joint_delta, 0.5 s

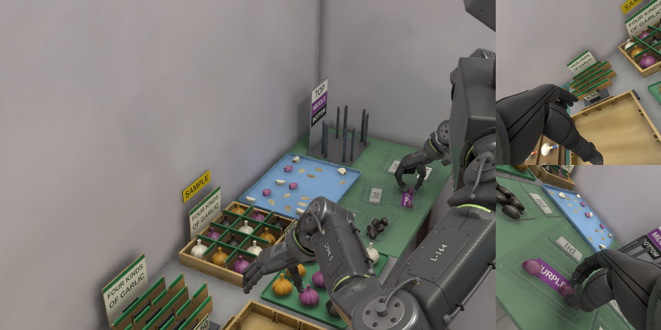R joints -51 16 46 106 70 -47 -44, 168 -497 29, 0 0 -100, 100 -10 0, 26, tips 13 20 105, 20 59 105, 6 58 105, -8 33 54, -18 33 49. L joints 56 60 -78 133 30 -78 76, 436 181 198, 0 0 -100, -100 0 0, 81, tips 13 10 103, 18 -89 104, 3 -90 105, -11 -90 102, -24 -88 86. Torso joints 830. Base. Camera 264 1099 1033, 20 -83 -52, -98 -22 -3

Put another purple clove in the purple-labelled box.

R678528460519221423820511t500495500i500505500m500506500r500501501l500500501 B500500500
